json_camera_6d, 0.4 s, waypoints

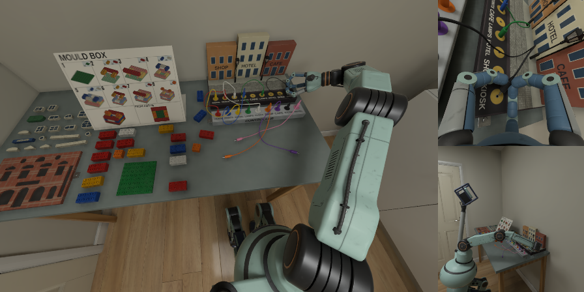R 337 -298 739, -81 -2 59, 22 -94 27, 5, tips 0 -14 132, 6 6 130, -6 7 130. Base. Camera 552, 0 -50 -87
{"arm": {"position": [0.337, -0.298, 0.739], "rotation": [-0.544, -0.343, -0.766, 0.217, -0.939, 0.267], "gripper": 0.005, "thumb": [0.000, -0.014, 0.132], "index": [0.006, 0.006, 0.130], "middle": [-0.006, 0.007, 0.130]}, "base": [0.000, 0.000, 0.000]}

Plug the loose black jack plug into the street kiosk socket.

{"arm": {"position": [0.338, -0.297, 0.745], "rotation": [-0.544, -0.343, -0.766, 0.217, -0.939, 0.267], "gripper": 0.000, "thumb": [0.000, -0.002, 0.125], "index": [-0.002, -0.004, 0.120], "middle": [0.001, -0.006, 0.120]}, "base": [0.000, 0.000, 0.000]}
